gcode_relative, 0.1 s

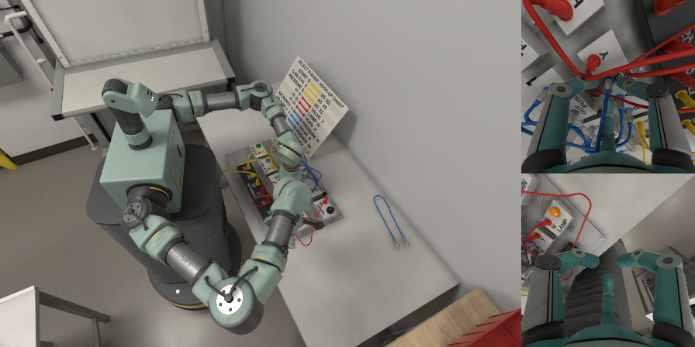R 439 -235 206, 0 0 -100, -80 -60 0, 29, tips 0 -23 133, 20 11 132, -19 11 133. L 502 22 57, 4 -1 -100, -94 -33 -3, 33, tips 0 23 147, 20 -12 147, -23 -13 147. Base. Camera 328 -582 1044, 5 57 -82, 100 -9 0

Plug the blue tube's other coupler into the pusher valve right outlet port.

T1 G91 G1 X0.0 Y0.0 Z0.0 A0.0 B0.0 C0.0 S28.9
T2 G91 G1 X0.1 Y0.0 Z5.0 A0.0 B0.0 C0.0 S32.0
T2 M100 (middle) 1.5 1.0 0.0
